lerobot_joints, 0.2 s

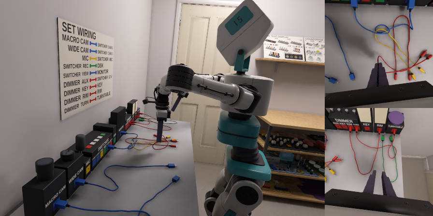R joints 97 70 -94 123 77 -76 48, 467 -290 131, 37 4 -93, 10 -99 0, 21. L joints 107 41 -115 112 98 -73 88, 417 172 73, 0 -1 -100, 37 -93 1, 2. Torso joints 376. Base. Camera 146 1069 468, 28 -93 -23, -95 -31 9
{"right_j1.pos": 97.5, "right_j2.pos": 70.4, "right_j3.pos": -94.3, "right_j4.pos": 122.9, "right_j5.pos": 77.3, "right_j6.pos": -75.8, "right_j7.pos": 48.4, "right_grip.pos": 17, "left_j1.pos": 107.5, "left_j2.pos": 41.1, "left_j3.pos": -114.6, "left_j4.pos": 112.1, "left_j5.pos": 97.8, "left_j6.pos": -73.0, "left_j7.pos": 88.5, "left_grip.pos": 2, "t1.pos": 375.7, "forward.pos": 0.0, "left.pos": 0.0, "turn_left.pos": 0.0}

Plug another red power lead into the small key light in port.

{"right_j1.pos": 97.4, "right_j2.pos": 70.4, "right_j3.pos": -94.4, "right_j4.pos": 122.9, "right_j5.pos": 77.2, "right_j6.pos": -75.9, "right_j7.pos": 48.4, "right_grip.pos": 17, "left_j1.pos": 105.0, "left_j2.pos": 45.3, "left_j3.pos": -118.0, "left_j4.pos": 114.7, "left_j5.pos": 92.7, "left_j6.pos": -69.9, "left_j7.pos": 87.8, "left_grip.pos": 0, "t1.pos": 376.0, "forward.pos": 0.1, "left.pos": 0.0, "turn_left.pos": 0.0}
